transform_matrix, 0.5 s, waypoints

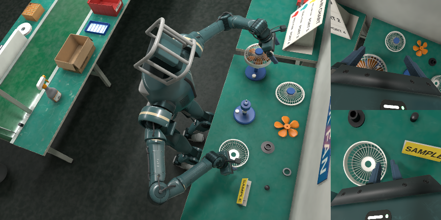R 419 -240 72, 41 22 -88, 45 -89 -1, 26. L 489 348 275, 50 6 -86, 11 -99 0, 110. Base. Camera 466 -595 1463, -32 36 -88, 92 34 -20
right matrix: 0.793 0.447 0.414 0.419 0.392 -0.894 0.217 -0.240 0.467 -0.010 -0.884 0.072; gripper: 0.026
left matrix: 0.859 0.113 0.500 0.489 0.097 -0.994 0.059 0.348 0.503 -0.002 -0.864 0.275; gripper: 0.110
base: 0.000 0.000 0.000

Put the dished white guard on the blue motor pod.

right matrix: 0.792 0.447 0.415 0.435 0.396 -0.894 0.209 -0.231 0.465 -0.002 -0.885 0.038
left matrix: 0.859 0.113 0.500 0.489 0.097 -0.994 0.059 0.349 0.503 -0.002 -0.864 0.275
